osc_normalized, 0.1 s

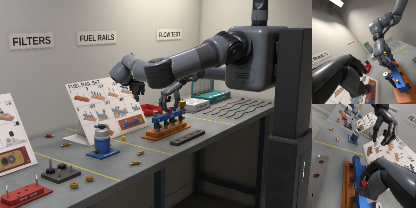R 481 4 124, 0 -2 -100, 56 83 -1, 25, tips 17 26 123, 25 67 125, 6 68 125, -13 40 66. L 549 161 207, 16 -43 -89, -30 84 -46, 33, tips 17 -22 123, 26 -71 125, 6 -71 125, -13 -40 67. Base. Camera -581 1487 544, 60 -77 -21, -79 -61 0

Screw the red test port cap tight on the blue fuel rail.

[0.000, -0.003, -0.002, -0.002, 0.000, 0.332, 0.48, 0.000, 0.000, 0.000, 0.000, 0.000, 0.000, 0.000, 0.000, 0.000, 0.000, 0.000, 0.000, 0.000, 0.000, 0.000, 0.000, 0.000, 0.000, 0.30, 0.000, 0.000, 0.000, 0.000, 0.000, 0.000, 0.000, 0.000, 0.000, 0.000, 0.000, 0.000, 0.000, 0.000, 0.000]
